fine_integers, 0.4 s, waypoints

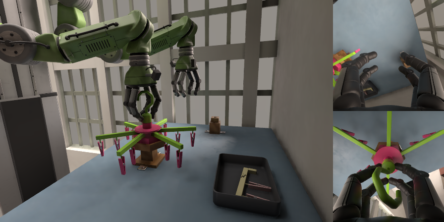R 442 154 148, 0 0 -100, -22 -97 0, 24, tips 18 -20 146, 18 20 146, -18 6 142, -18 -7 142. L 443 430 184, 0 0 -100, 25 97 0, 52, tips 19 34 147, 18 -34 147, -18 -34 147, -18 34 146. Base. Camera 837 -264 283, -57 79 -21, 81 58 -5
44230,15420,14847,31195,-3536,-72,2401,1804,-1993,14608,1842,2008,14592,-1842,634,14175,-1842,-740,14169,44274,43024,18426,3944,31150,-71,5168,1860,3410,14695,1842,-3358,14674,-1842,-3356,14654,-1842,3356,14647,0,0,0

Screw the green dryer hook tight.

45230,16612,14881,26381,-17003,-110,879,1886,-833,14214,1842,410,13991,-1842,288,14038,-1842,-395,14020,44269,43021,18423,3945,31151,-66,5248,1860,3444,14720,1842,-3389,14679,-1842,-3365,14648,-1842,3363,14641,-5,-7,0
